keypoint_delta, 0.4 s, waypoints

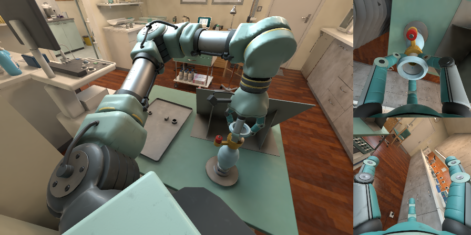R 529 313 -291, 41 7 91, 86 -37 -36, 142, tips 0 -82 147, 71 41 147, -71 41 147. L 184 309 267, 4 100 -8, -41 9 91, 24, tips 0 22 145, 16 -10 145, -17 -9 145. Base. Head 50 42. Camera 547, 0 67 74, 100 0 0

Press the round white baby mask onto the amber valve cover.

R500500500 L500511500508499485494501514t500478489i475517483m527517481 E500500
